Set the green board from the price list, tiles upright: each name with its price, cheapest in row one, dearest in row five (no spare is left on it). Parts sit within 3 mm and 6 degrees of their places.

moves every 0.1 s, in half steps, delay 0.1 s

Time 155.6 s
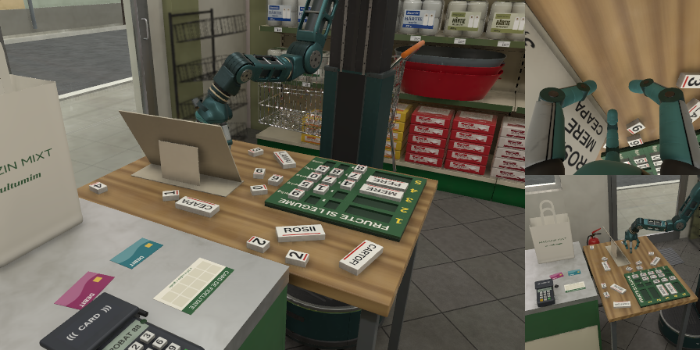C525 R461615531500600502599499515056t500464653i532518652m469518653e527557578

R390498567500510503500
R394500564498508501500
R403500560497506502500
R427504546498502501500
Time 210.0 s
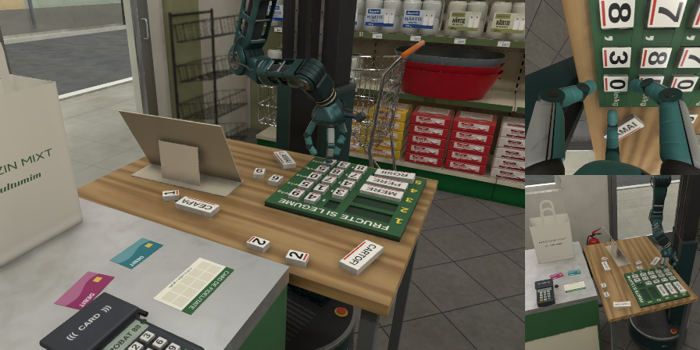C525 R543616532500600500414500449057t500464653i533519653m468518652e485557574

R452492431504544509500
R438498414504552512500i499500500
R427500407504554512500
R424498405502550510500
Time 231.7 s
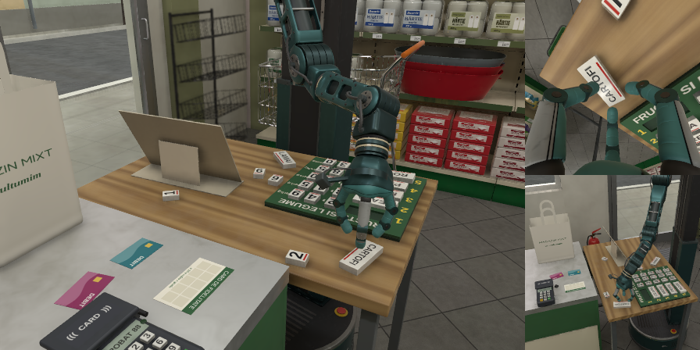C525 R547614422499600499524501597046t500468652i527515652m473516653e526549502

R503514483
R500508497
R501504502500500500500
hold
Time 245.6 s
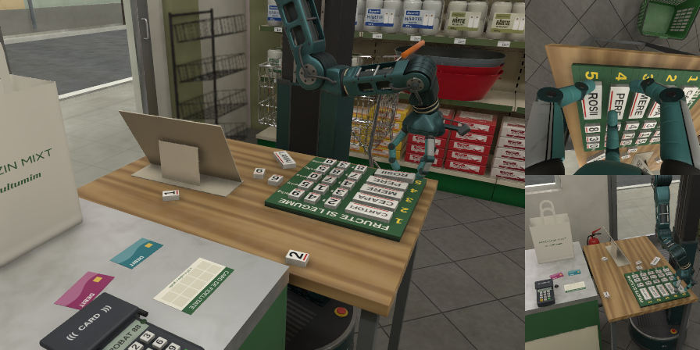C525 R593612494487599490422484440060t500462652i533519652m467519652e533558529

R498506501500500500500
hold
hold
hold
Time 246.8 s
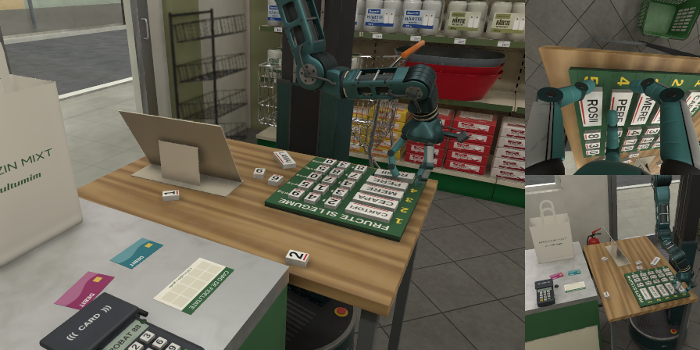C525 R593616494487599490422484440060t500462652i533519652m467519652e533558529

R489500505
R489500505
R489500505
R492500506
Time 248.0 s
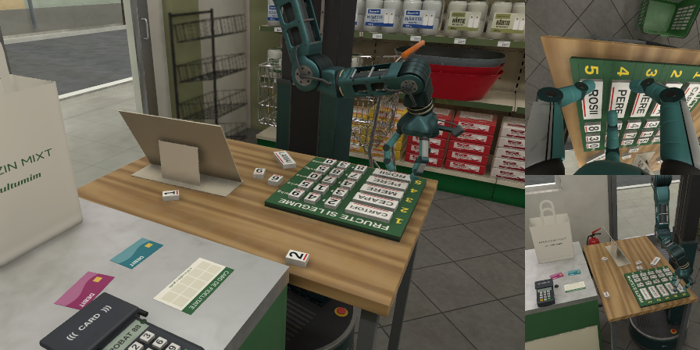C525 R590613496487599490421484440060t500462652i533519652m467519652e530559531

hold
hold
R492496503496500488500t500494500i505503500m495503500
R482492505492500474500t500489500i510506500m490506500
R465482510485502454500t500484500i514508500m486508500
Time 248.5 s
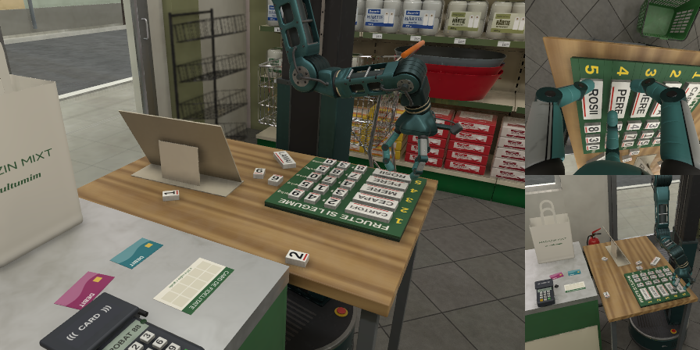C525 R589612496493599488421488440065t500459652i535520652m465520652e528560532

R449472514479504442500t500483500i516509500m484509500
R434462521471512437500t500483500i516509500m484509500
R428456526465520436500t500483500i516509500m484509500
R422452528463526443500t500483500i516509500m484509500
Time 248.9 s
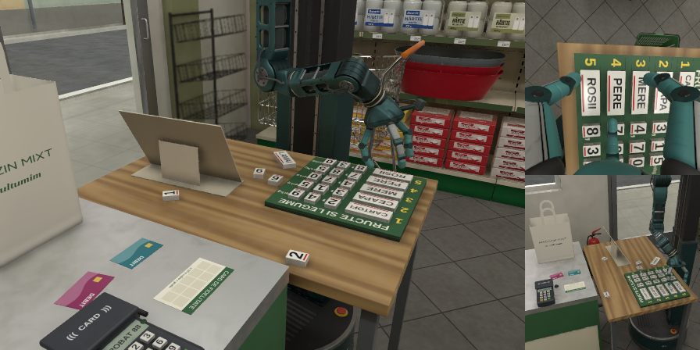C525 R579606499532590471417512445108t500437653i554531653m446531653e505564550

R417450528462532453500t500483500i516509500m484509500
R413448529462536463500t500490501
R412450527462536473500t500494500
R420458522466528487500t500496500
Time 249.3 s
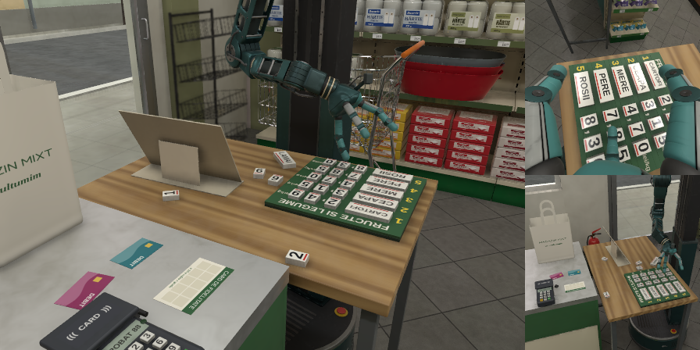C525 R562594505548564440413527459148t500418653i572542653m428542653e482554581

R434468517475520496500t500498499
R455478509483512500500t500500499
R473488504490506502500t500501500
R487494499
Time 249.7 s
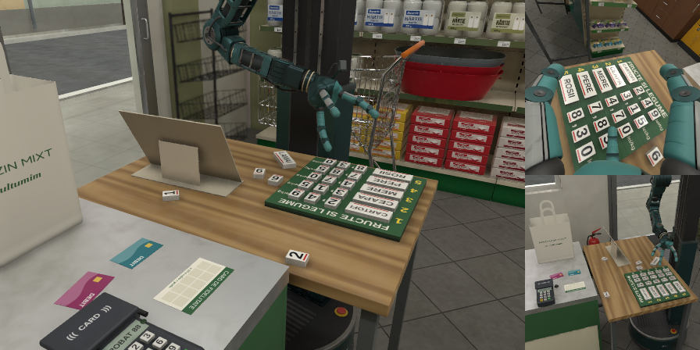C525 R550587508541552425409524466148t500416652i572542653m428542653e465542588

R496498501
Re494498495
hold
hold
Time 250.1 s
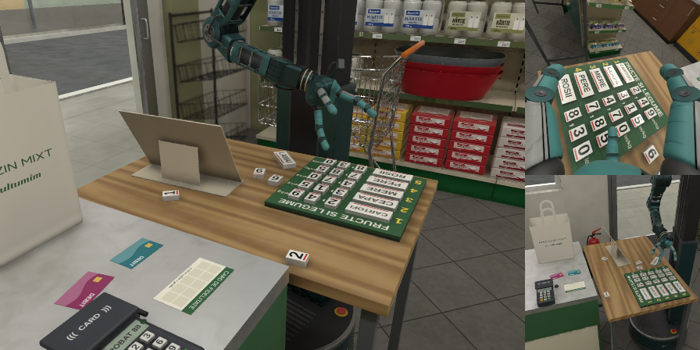C525 R549587508541551424409523466148t500416653i572542653m428542653e464540590

hold
hold
R500500500
Re490500490
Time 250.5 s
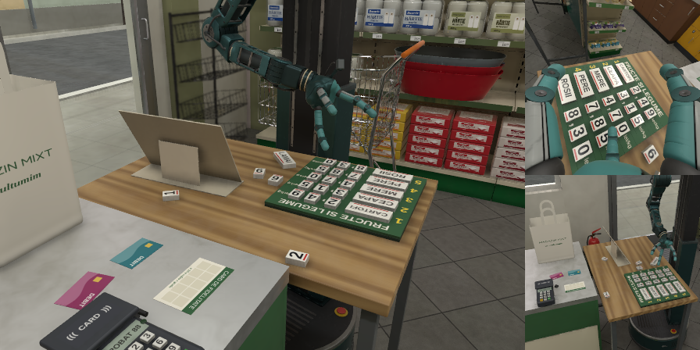C525 R549587508541551424409523466148t500416653i572542653m428542653e464540590

Re485500486
Re483500483
Re483500483
Re483500483
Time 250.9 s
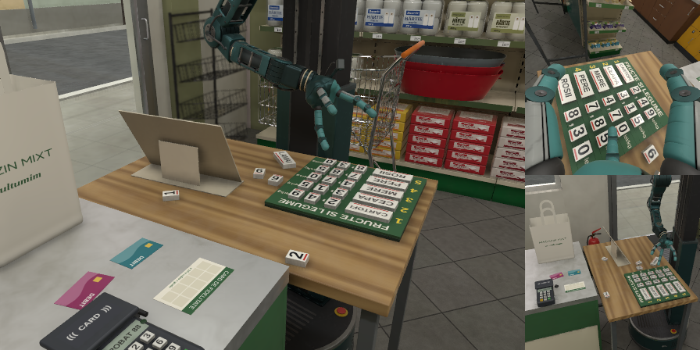C525 R549587508541551424409523467148t500416653i572542653m428542653e465540591

Re483500483
Re483500483
Re483500483
Re483500483
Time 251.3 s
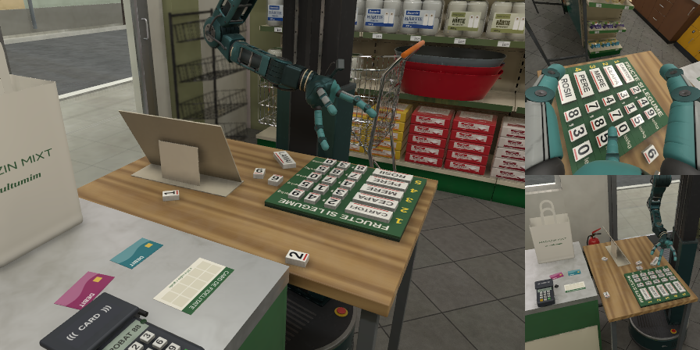C525 R549587508541551424409523466148t500416653i572542653m428542653e465540591

Re483500483
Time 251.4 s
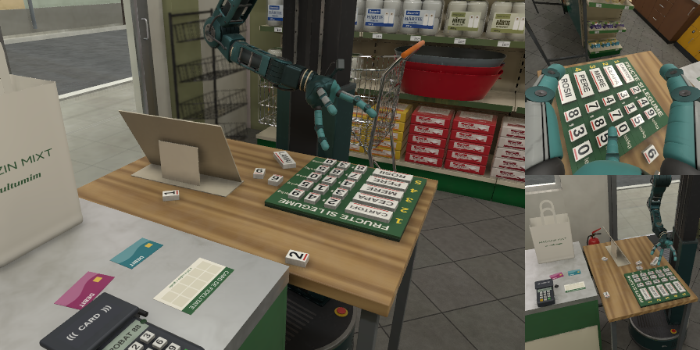C525 R549587508541551424409523466148t500416653i572542653m428542653e465540591

Re483500483
Re483500483
Re483500483
Re483500483
Re483500483
Re483500483
Re483500483
Re483500483
Re483500483
Re483500483
Re483500483
Re483500483
Re483500483
Re483500483
Re483500483
Re483500483
Re483500483
Re483500483
done
